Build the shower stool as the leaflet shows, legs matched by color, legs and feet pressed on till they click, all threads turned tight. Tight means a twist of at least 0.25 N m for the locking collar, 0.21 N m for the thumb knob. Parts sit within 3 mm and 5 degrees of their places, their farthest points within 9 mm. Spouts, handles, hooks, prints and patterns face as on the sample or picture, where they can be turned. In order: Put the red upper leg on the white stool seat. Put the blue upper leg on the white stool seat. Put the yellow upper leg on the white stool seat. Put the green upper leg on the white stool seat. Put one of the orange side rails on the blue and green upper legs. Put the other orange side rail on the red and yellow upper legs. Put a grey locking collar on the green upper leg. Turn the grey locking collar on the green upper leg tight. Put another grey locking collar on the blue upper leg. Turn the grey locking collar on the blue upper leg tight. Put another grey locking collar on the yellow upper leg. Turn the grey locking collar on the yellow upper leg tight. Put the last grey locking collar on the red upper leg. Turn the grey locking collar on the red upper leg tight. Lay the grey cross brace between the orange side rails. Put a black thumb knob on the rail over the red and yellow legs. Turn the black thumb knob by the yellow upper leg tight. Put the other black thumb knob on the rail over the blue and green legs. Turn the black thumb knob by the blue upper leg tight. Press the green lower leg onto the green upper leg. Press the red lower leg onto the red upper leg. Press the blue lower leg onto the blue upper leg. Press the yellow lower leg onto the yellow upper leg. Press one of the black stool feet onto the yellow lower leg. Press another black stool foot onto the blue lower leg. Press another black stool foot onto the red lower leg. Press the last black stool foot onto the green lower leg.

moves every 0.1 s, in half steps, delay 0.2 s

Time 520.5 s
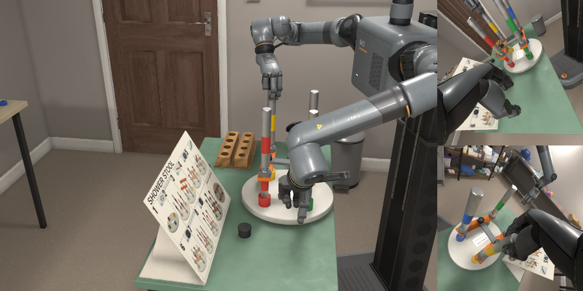C527 R543636611500600499516499401020t517529623i525564624m506566624r486543557e575610712 L545667489500600500515500401049t517486624i526421625m506420624r487459567e621578479

hold
R499502502
R499508502
R500514500
R500520500
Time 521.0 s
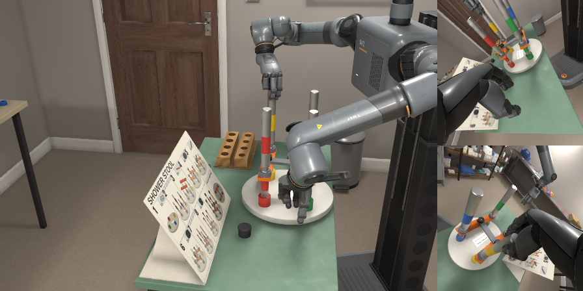C527 R543636611500600499516499401020t517529623i525564624m506566624r486543557e575610712 L545667489500600500515500401049t517486624i526421625m506420624r487459567e621578479

R499524502t505530488i499484494m500483492
R499528502t504532486m500483493
R498528501t504533486i499483494
R498530501t505536484i499482494m500482493
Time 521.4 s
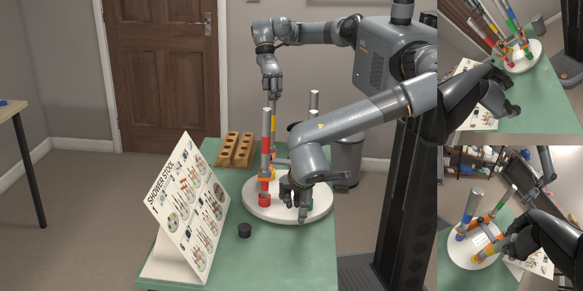C527 R543636611499600499516499401019t517529623i525564624m506565624r486543557e575610712 L546667489499600500515500401049t517486624i526421625m506420624r487459567e621578479

Rt505537483m500481492
R498530501i498481493
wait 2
R496506501501500498500t505536484i499482493m500482492
R498508501501500496500
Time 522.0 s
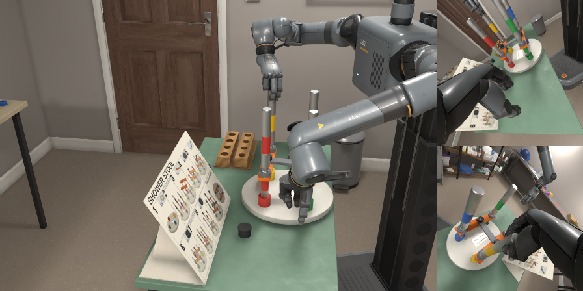C527 R543636611498600499516499401019t517529622i525563624m506565624r486543557e575610712 L546667489499600500515500401049t517486624i526421625m506420624r487459567e621578479

R498504499
R498496499t504535485i499483494m500483493
R498494499
hold
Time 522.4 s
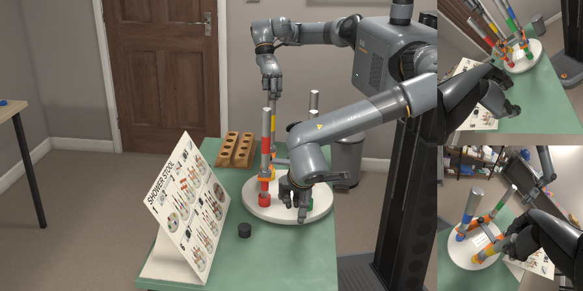C527 R543636611500600499516499401019t517529623i525563624m506565624r486543557e575610712 L545667489500600500515500401049t517486624i526421625m506420624r487459567e621579479

Rt504533486i499483494
Rt504532487i499484494m500483493
Rt503524492i499488496m500487495
Rt501509498i500496499m500496499
R498498499t500499500i500501500m500501500
R498500499i500501500m500501500
Rt500499500i500501500m500502500
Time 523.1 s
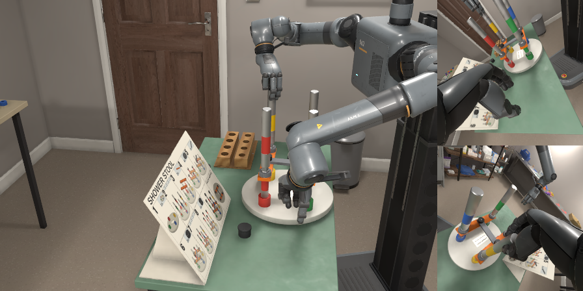C527 R543636611500600499516499401021t517528623i525564624m506566625r486543557e575610712 L545667489500600500515500401049t517486624i526421625m506420624r487459567e621578479

R500500500t499499500i500502500m500502500
R500496500t499495500i501505500m500505500r500499501
R500476500t500488500i501512500m500510500r500499505
R502450501t500485500i501515500m500515500r500499505
R499424502i501512500m500511500r500499505
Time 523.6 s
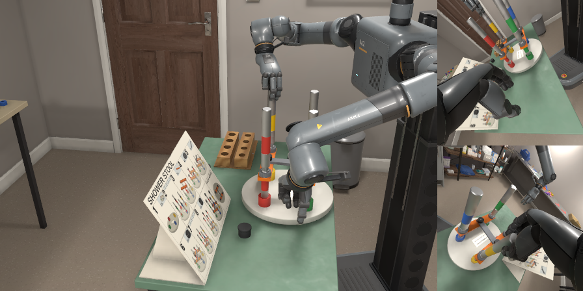C527 R543635611500600499516499401028t517524623i525568625m506570625r486543557e575610712 L545667489500600500515500401049t517486624i526421625m506420624r487459567e621578479

R493414504r500499505
R464444514500502500500r500499504
R434488526500504500500
R419530532500508500500r500500501
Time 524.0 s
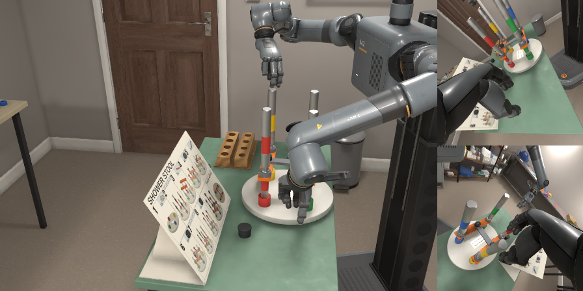C527 R542621611500600499516499401057t517510623i527583625m506584625r487541564e571605710 L545667489500600500515500401049t517486624i526421625m506420624r487459567e621578479

R419560532502510501500r500500501
R428574530502510501500
R431578527500510500500
R433578528500510500500e503522497
